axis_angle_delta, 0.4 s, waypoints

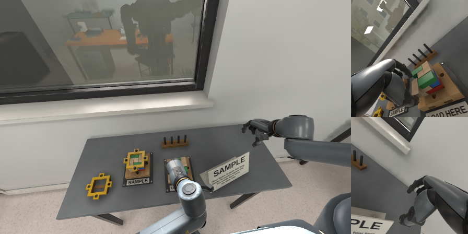R 447 -406 996, 0 1 -100, 100 -1 0, 41, tips 17 7 124, 27 85 125, 6 44 75, -13 40 66. L 379 -35 894, 25 20 -95, -94 -17 -29, 33, tips 17 -12 124, 27 -80 125, 6 -44 74, -13 -40 66. Base. Camera 129 -10 1517, 68 -9 -72, -13 -99 0

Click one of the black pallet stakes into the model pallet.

right position: 0.1 0.0 0.0; gripper: 4.0; thumb: 0.1 0.0 0.0; index: 0.0 0.0 0.0; middle: 0.0 0.0 0.0; ring: 0.0 0.0 -0.1
left position: 1.7 0.0 -0.1; rotation: -0.12 -0.99 0.11 0.2; gripper: 3.3; thumb: 0.0 0.0 0.0; index: 0.0 0.0 0.0; middle: 0.0 0.0 0.0; ring: 0.0 0.0 0.1
